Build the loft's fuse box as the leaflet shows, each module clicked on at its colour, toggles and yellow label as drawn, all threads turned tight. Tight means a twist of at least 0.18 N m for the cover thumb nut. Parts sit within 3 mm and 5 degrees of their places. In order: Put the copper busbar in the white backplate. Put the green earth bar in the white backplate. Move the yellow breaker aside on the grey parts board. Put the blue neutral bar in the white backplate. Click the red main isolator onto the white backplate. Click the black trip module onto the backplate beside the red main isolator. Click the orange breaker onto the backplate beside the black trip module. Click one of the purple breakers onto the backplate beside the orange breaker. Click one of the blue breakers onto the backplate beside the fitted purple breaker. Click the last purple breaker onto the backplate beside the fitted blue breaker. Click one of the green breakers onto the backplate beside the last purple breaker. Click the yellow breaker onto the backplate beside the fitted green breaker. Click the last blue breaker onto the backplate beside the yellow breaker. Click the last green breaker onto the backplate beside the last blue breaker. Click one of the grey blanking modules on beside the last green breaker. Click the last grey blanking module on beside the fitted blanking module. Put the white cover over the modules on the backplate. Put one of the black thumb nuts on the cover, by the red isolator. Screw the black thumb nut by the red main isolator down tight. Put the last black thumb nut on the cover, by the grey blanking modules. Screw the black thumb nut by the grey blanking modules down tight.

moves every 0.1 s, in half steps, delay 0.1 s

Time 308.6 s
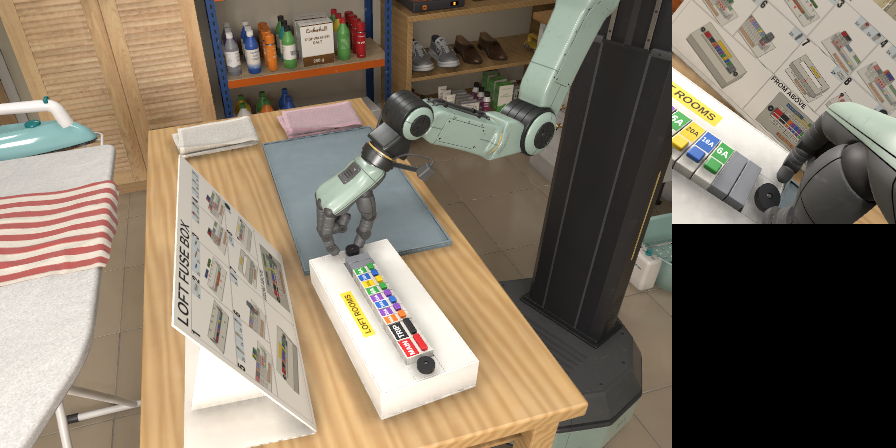C536 R498662457496600499407496464017t517530649i521579650m507553589r487549579e593636517

R536498498
R529500517t502505499
R509500530t499501500
R498500536t496498501
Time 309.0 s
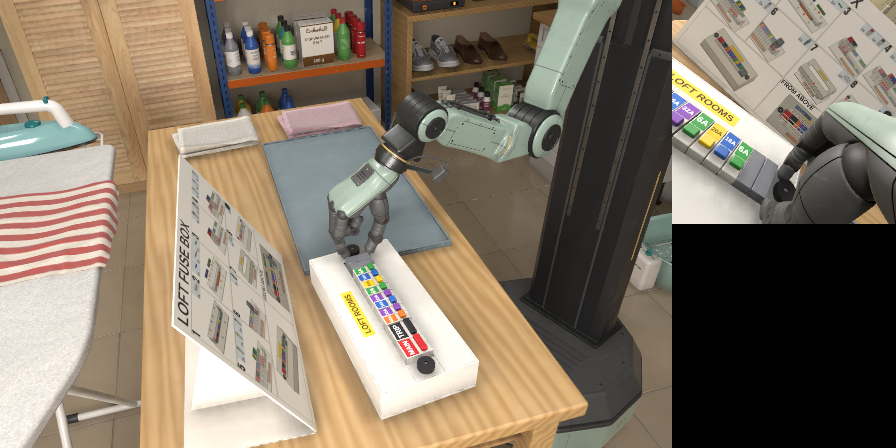C536 R503661455496600498407495464014t524535648i521583651m507553589r487549579e596638518

R500498540i499492499
R483498523i500490498
R450498492t499499500i500490498
R455500472i500498500
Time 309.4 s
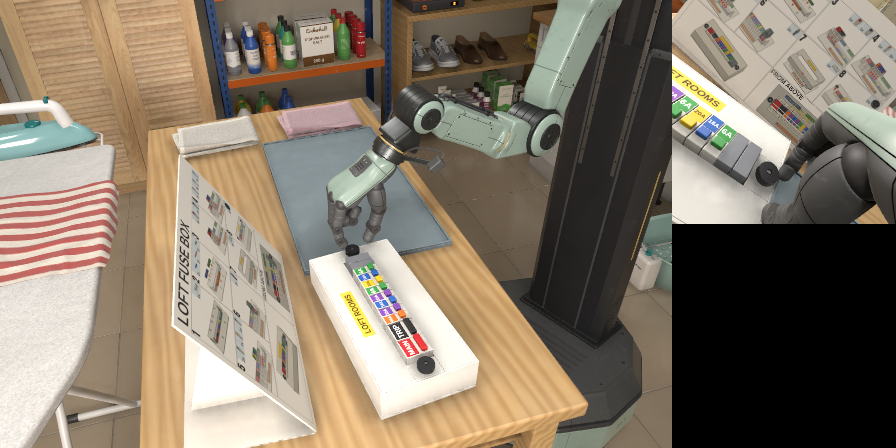C536 R501661462496600498407496465014t520533649i520580650m508553589r487549579e597638521

R491504472i500501501
R517504475i500502501
R521500471i500501500
R527500477t507502500
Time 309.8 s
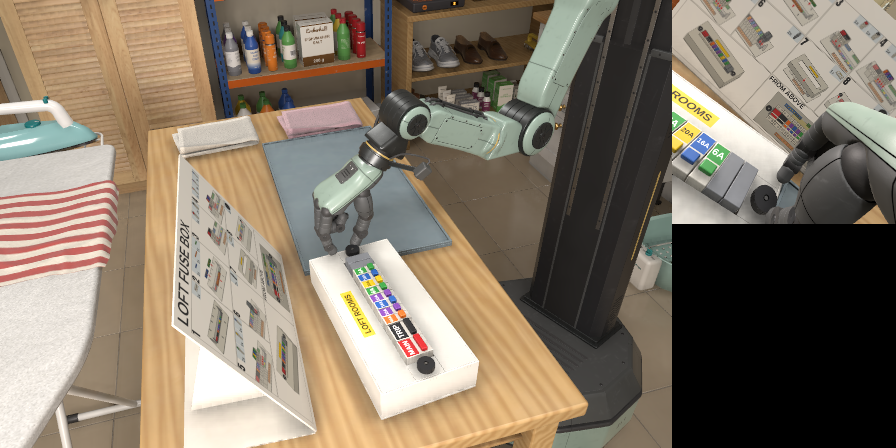C536 R497661457497600499407496465016t514531648i521579650m508553589r487549579e592636517

R538500494t508504500
R531502515t505504500
R507500530t500501500
R498500538t498500500
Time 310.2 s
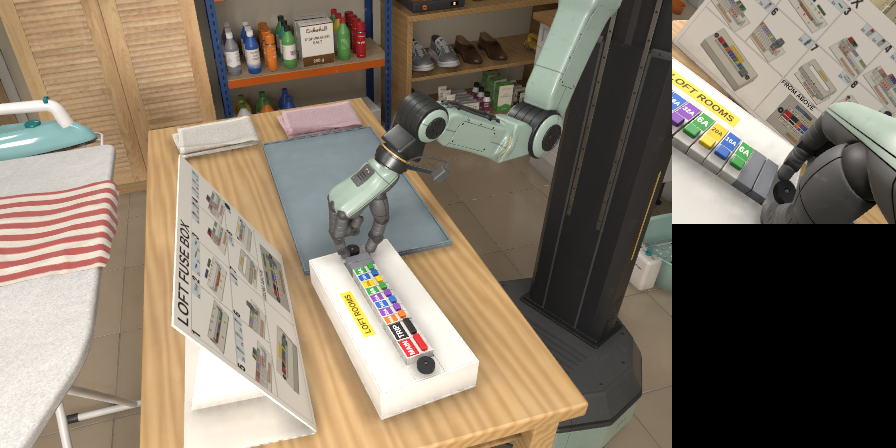C536 R503661455496600498407495464016t522533649i520583651m508553589r487549579e597638518

R502498540t498499500i500492499
R495498526i500490498
R476498501i500490498
R477502477
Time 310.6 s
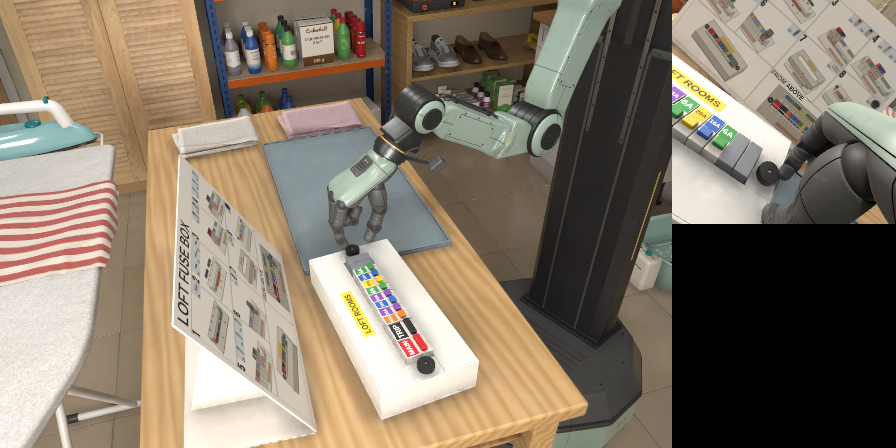C536 R502661462496600498407496465015t520533649i520581651m508553589r487549579e597639521

R494504464i500501500
R507504470500494500500
R507500488500482500500
R502500500500482500500
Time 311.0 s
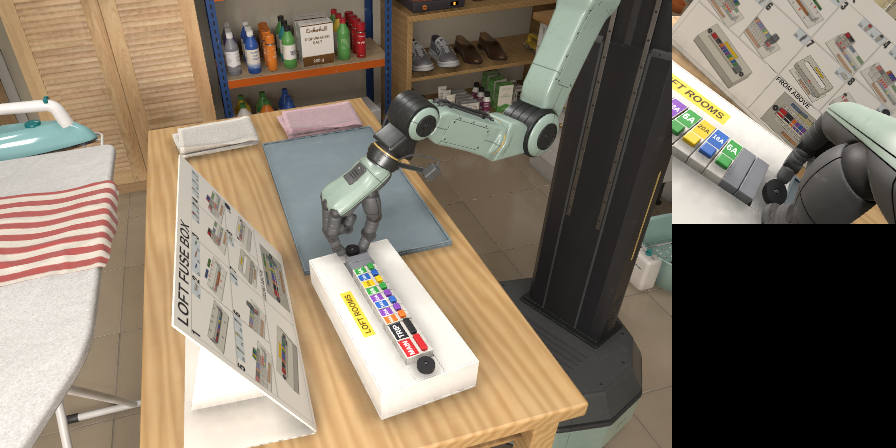C536 R500662456497600499407496463014t520533649i521578650m508553589r487549579e594637518

R498500502
Ri500501500
hold
Rt500501500
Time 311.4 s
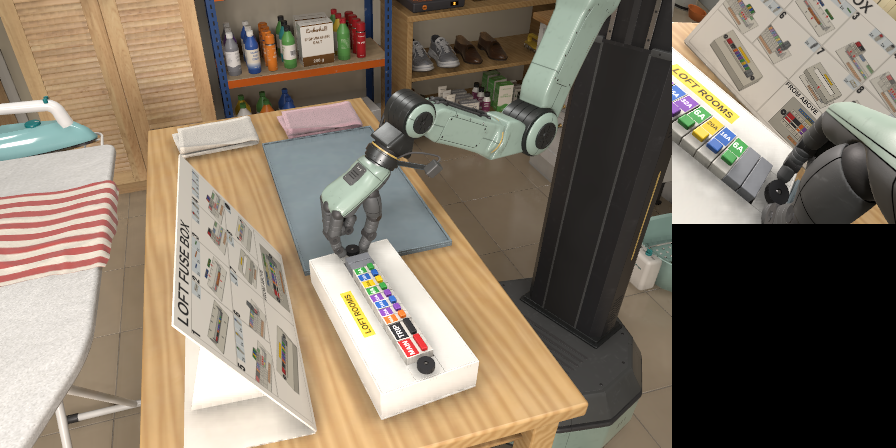C536 R500662456497600499411497456014t520533649i521579650m507553589r487549579e594637519

Rt500504500i500498501
Rt500505500i500497501
R500500500500518500500t500505500i500496500
R500500500498546500500t499500500i500494500
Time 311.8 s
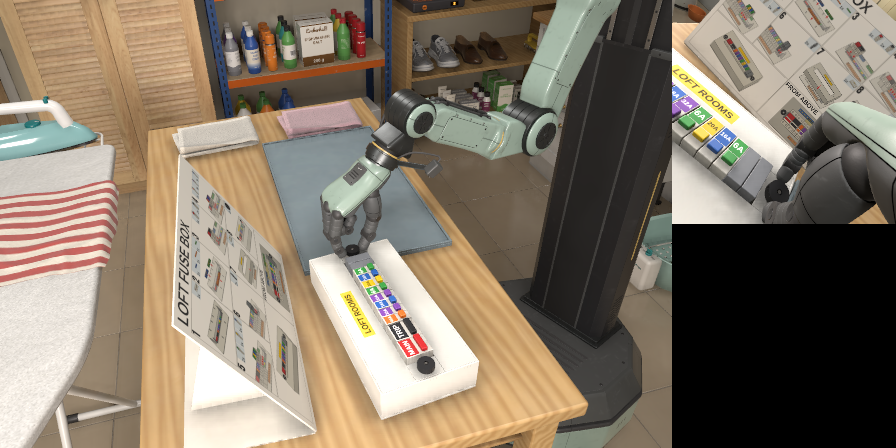C536 R500662456497600499410496456011t520535649i521578651m507553589r487549579e594637519

R500500498498564500500t500507498i501491498
R502500498498570500500t503521493i503479493m500500497r500500497
R502500500500556500500t506534487i506468486m500500496r500500496
R500500500500528500500t507536485i506466484
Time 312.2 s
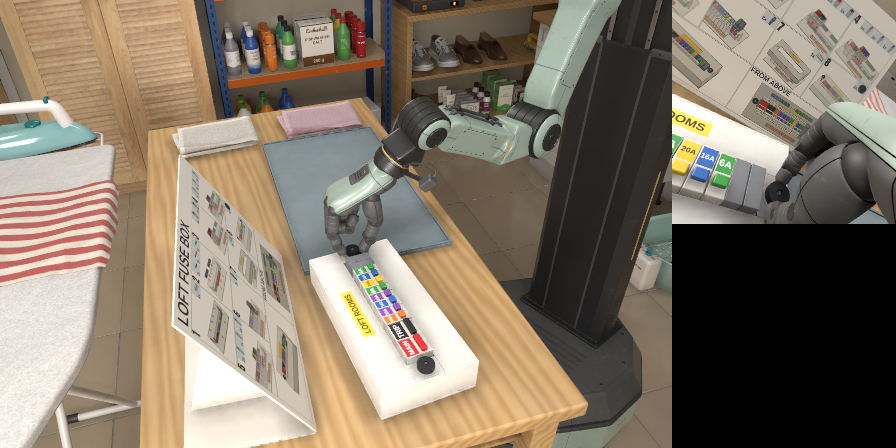C536 R500662456496600498400496497009t518536649i521575651m508553589r487549579e595636514

Rt508537485i507466484m500500496r500500497
R502498502m500500496r500500497
Ri506466485r500500497
Rt509536485m500500496r500501497
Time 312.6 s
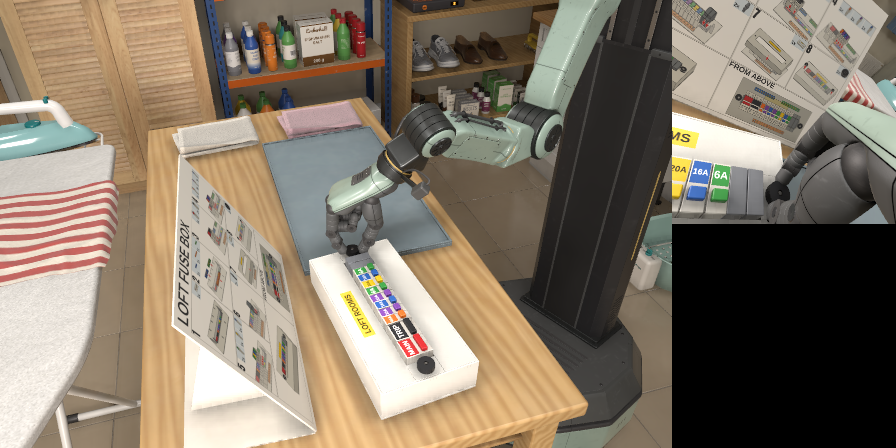C536 R500662456496600498400496509007t516537648i521574650m508553584r487549574e594635512

Rt509535486i506467486r500501497
R500498502500494500500t504518495i502483494m500500499r500500499
R500500500502484500500t499500500i499499500m500500502r500499502
R500500500502482500500t499499500i499500500
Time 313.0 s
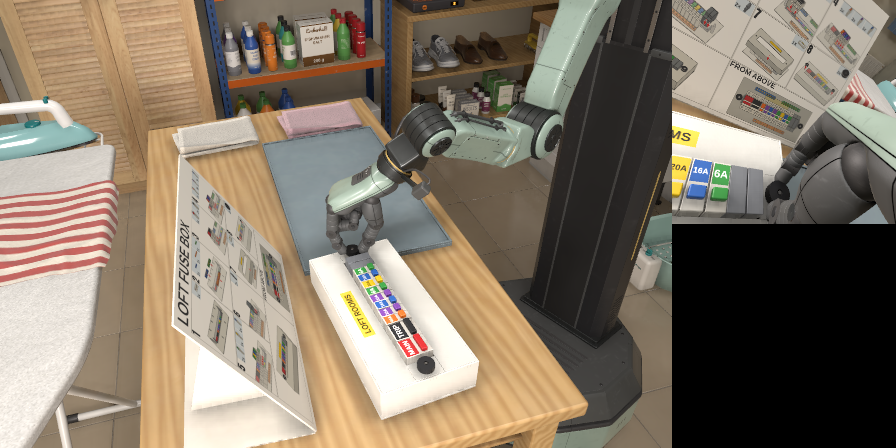C536 R500662456496600498400496507008t517537648i522575650m508553580r487549571e594635512

hold
R500500502t500500499i500499499
Rt500499500i500500499
Rt500496500i500503499
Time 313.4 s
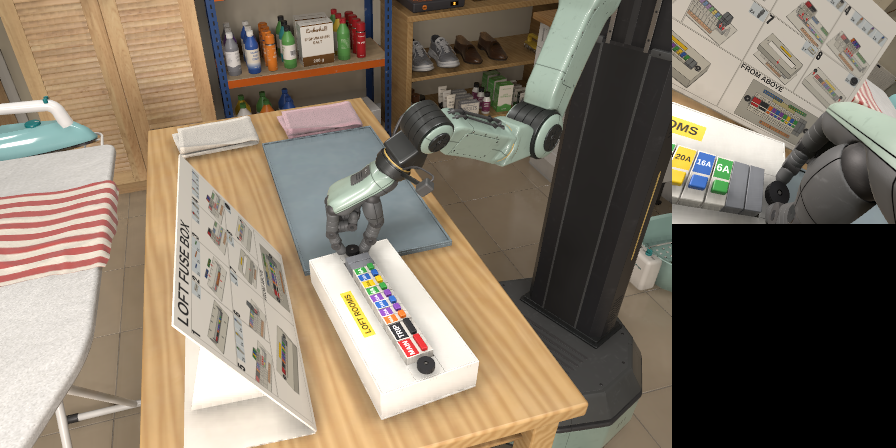C536 R500662456496600499400496499011t516535648i521577651m508553582r487548573e594636513

hold
Ri499503500
Rt501499500i499501500m500500502r500500502
R500500500500486500500t502501500m500499504r500500504
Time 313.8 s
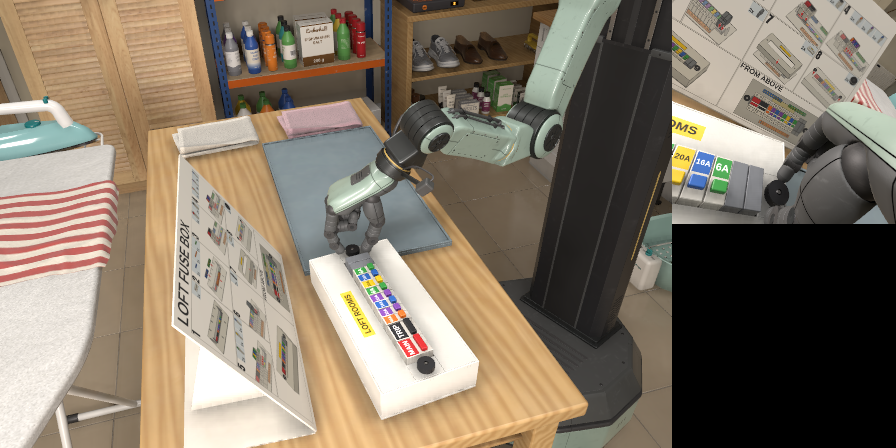C536 R501662456496600499400496499016t516531648i521580650m508553582r487548573e594636513

R500500500500462500500t502501500m500498505r500500505
R500500500502446500500t502501500m500499504r500500504
R500500502502442502500m500500503
R500500502500454502500m500501502
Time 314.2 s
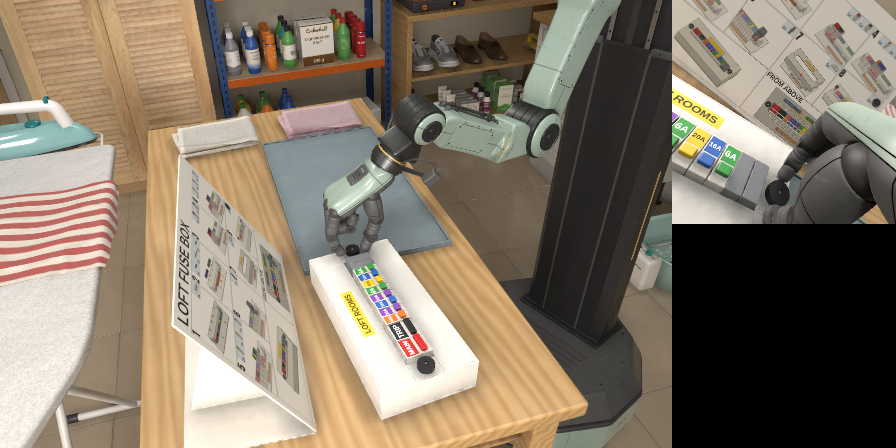C536 R501662456497600499405497470015t519532648i520580650m508552587r487548579e595637516

R500498500m500501502r500500501
hold
hold
R500500500500498500500t500503500i500498500
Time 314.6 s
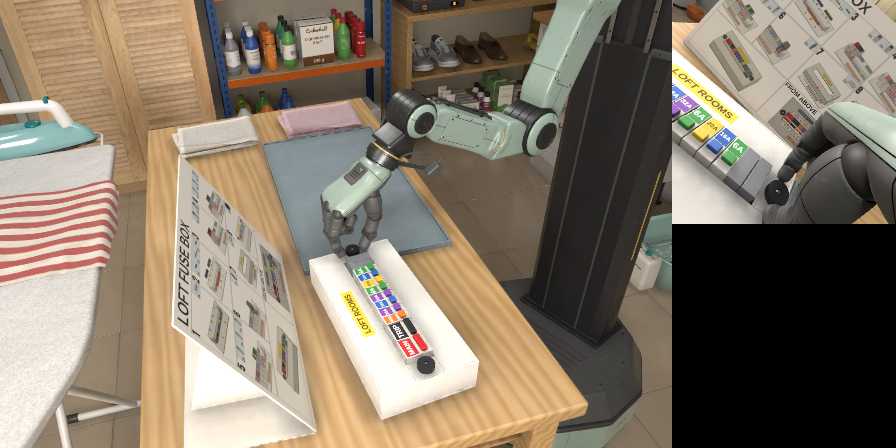C536 R500662456496600499410496456015t519532648i520580650m508552589r487548580e594637519

Rt500504500i500496500
Rt500504500
Rt500504500i500496500
Rt500499500i500499500
Rt501512497i502488497m500500498r500500498
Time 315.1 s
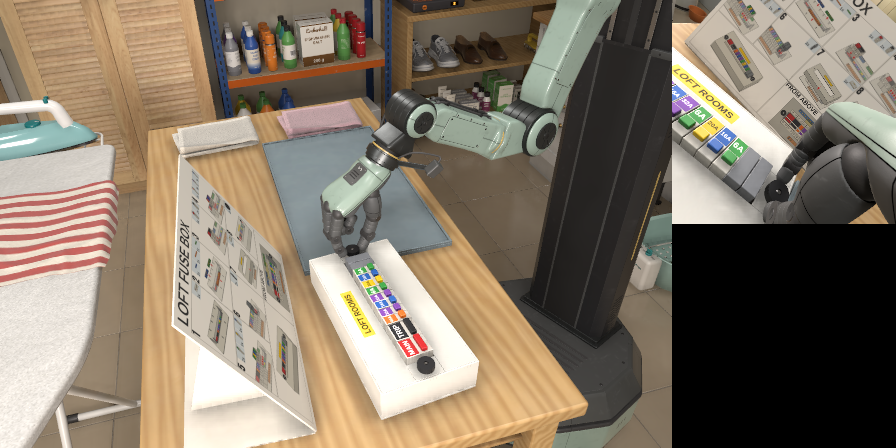C536 R500662456496600499411496455011t519535649i520577650m508553589r487548580e594637519

Rt503525491i504475491m500500496r500500496
Rt504535486i506466485
R500500500500516500500m500500496r500500496
R500500500498544498500t504534486i506467485m500500496r500500497
R502500498498564498500m500500496r500500497
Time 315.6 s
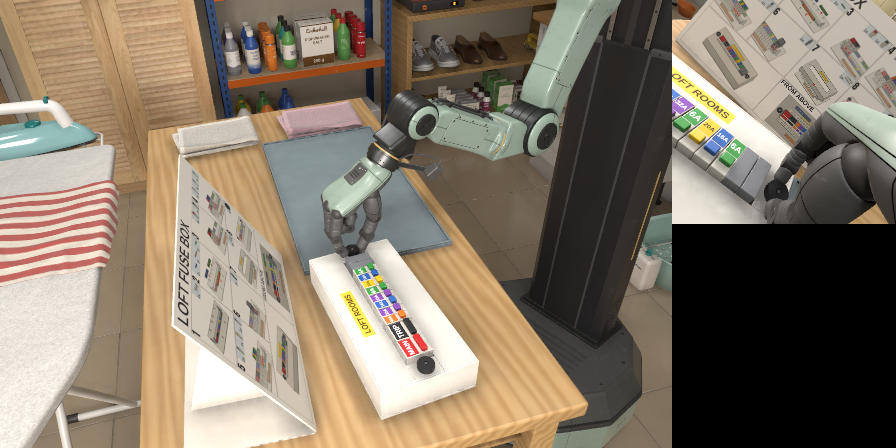C536 R500662456496600499407496464007t519538648i523575650m508553584r487548575e594637519

R500500498498570500500m500500496r500501497
R500498500498558500500t510533487m500500496r500501497
R500498502500530500500
Rt513534487i504468486m500500497r500501497
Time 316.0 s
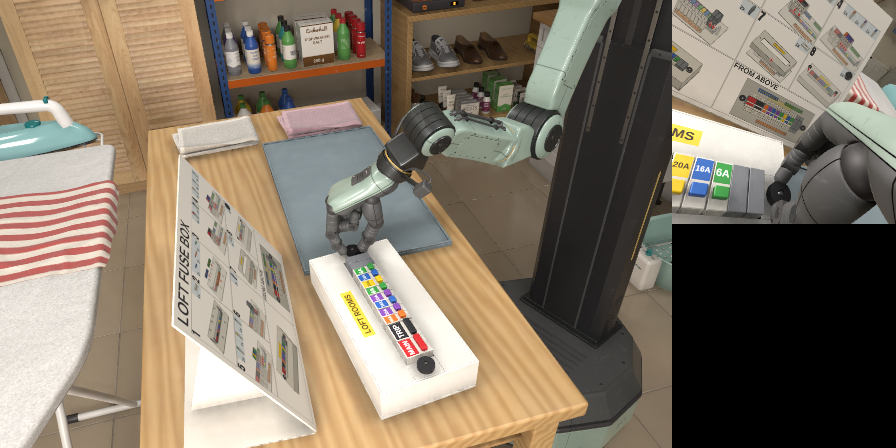C536 R500662455496600498400496508006t513538647i523574649m508553579r487549571e594635512

Rt514534486m500501497r500501497
hold
Rt514534486r500501498
hold
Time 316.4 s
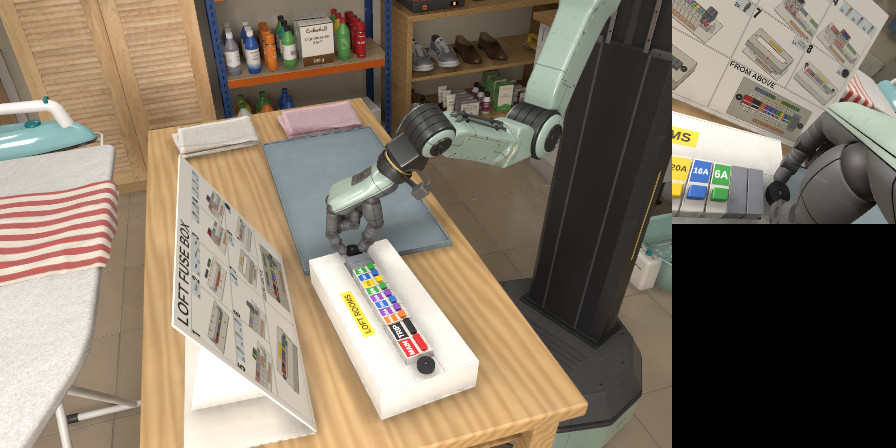C536 R500662456496600498400496509007t514538648i524574649m508554576r487550568e594635512

hold
Rt514534486r500501500
hold
Rt515535486
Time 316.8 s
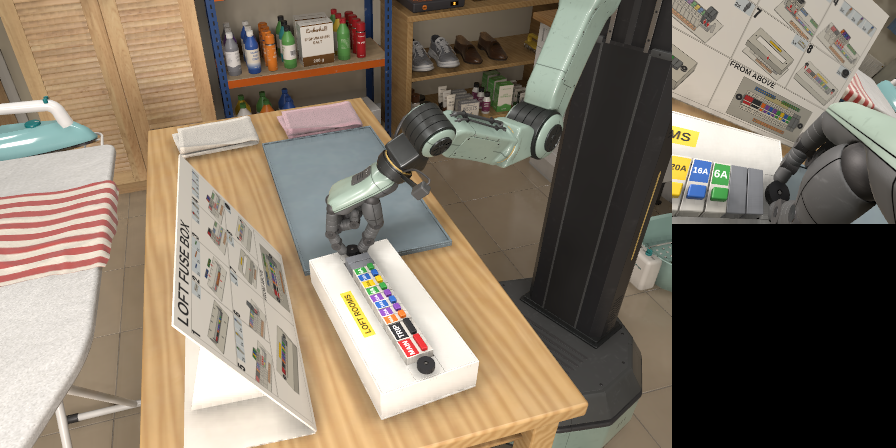C536 R500662456496600499400496508007t515538648i524574650m508554576r487552567e594635512

hold
hold
hold
Rt514535485
